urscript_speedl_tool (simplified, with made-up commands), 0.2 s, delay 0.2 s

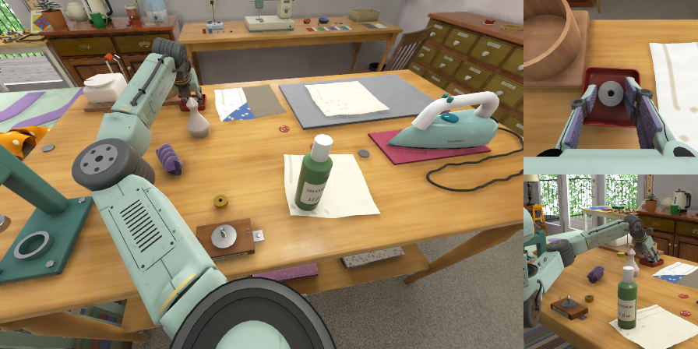R -269 383 746, -10 80 59, 99 0 17, 45. Base. Camera 414, 0 74 67, 100 0 0

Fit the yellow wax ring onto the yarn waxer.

speedl(in_tool([0.049, -0.004, -0.067, 0.00, 0.00, 0.00]), a=5)
rq_move(159)
set_base([0.000, 0.000, 0.00])
